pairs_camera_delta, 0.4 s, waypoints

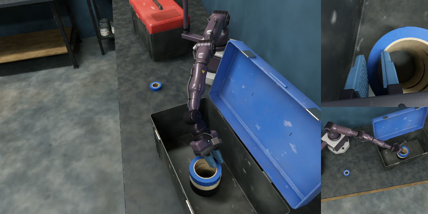R 197 196 893, 47 88 8, -80 46 -37, 21. Camera 889, -8 -71 -70

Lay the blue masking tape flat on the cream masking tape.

position x=+1 y=+3 z=+2 rotation rx=+0.0 ry=+0.0 rz=+0.1 grip=+35
